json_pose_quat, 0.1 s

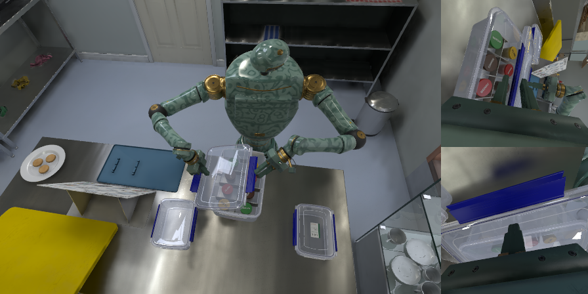R 460 -264 121, 6 42 -90, -99 13 0, 0. L 488 -16 187, 37 -75 -55, -7 -62 78, 24. Base. Camera 1055 -81 1204, -57 -10 -82, -7 100 -7
{"right": {"position": [0.460, -0.264, 0.121], "rotation": [0.165, -0.642, 0.735, 0.143], "gripper": 0.000}, "left": {"position": [0.488, -0.016, 0.187], "rotation": [0.436, 0.879, 0.051, 0.187], "gripper": 0.024}, "base": [0.000, 0.000, 0.000]}

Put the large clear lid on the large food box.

{"left": {"position": [0.486, -0.019, 0.186], "rotation": [0.436, 0.879, 0.051, 0.188]}}
